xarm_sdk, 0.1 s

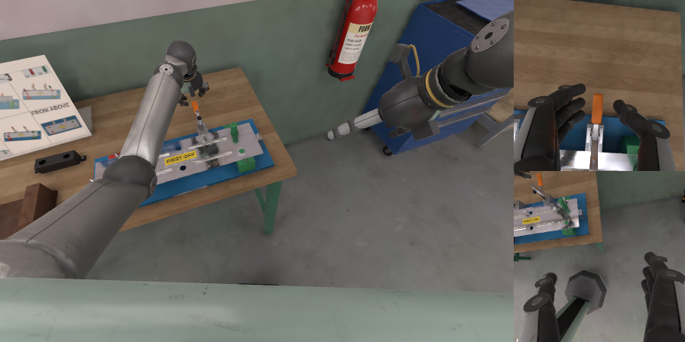R 452 -208 365, 37 23 -90, 34 -93 -10, 126, tips 0 -75 145, 23 74 147, 0 74 147, -23 74 147. L 802 259 156, 42 17 -89, 38 -92 0, 42, tips 0 30 145, 23 -29 147, 0 -29 147, -23 -29 147. Base. Camera 125 1 704, 54 2 -84, 3 -100 0
right.set_servo_cartesian([452.4, -208.2, 365.2, -173.7, -25.0, 17.6])
right.set_gripper_position(850)
right.move_thumb(0.0, -75.3, 145.1)
right.move_index(23.0, 73.6, 146.7)
right.move_middle(0.0, 73.6, 146.7)
right.move_ring(-23.0, 73.6, 146.7)
left.set_servo_cartesian([801.6, 259.0, 156.4, 180.0, -27.1, 22.4])
left.set_gripper_position(281)
left.move_thumb(0.0, 30.3, 145.1)
left.move_index(23.0, -28.7, 146.6)
left.move_middle(0.0, -29.1, 146.8)
left.move_ring(-23.0, -28.9, 146.5)
base.move(0.0, 0.0, 0.0)

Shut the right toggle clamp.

right.set_servo_cartesian([452.7, -207.8, 365.0, -173.7, -25.0, 17.6])
left.set_servo_cartesian([801.6, 259.3, 153.7, 179.9, -27.2, 22.4])
left.set_gripper_position(270)
left.move_thumb(0.0, 28.5, 145.1)
left.move_index(23.0, -26.8, 146.6)
left.move_middle(0.0, -27.1, 146.8)
left.move_ring(-23.0, -28.2, 146.5)
base.move(0.0, 0.2, 0.0)
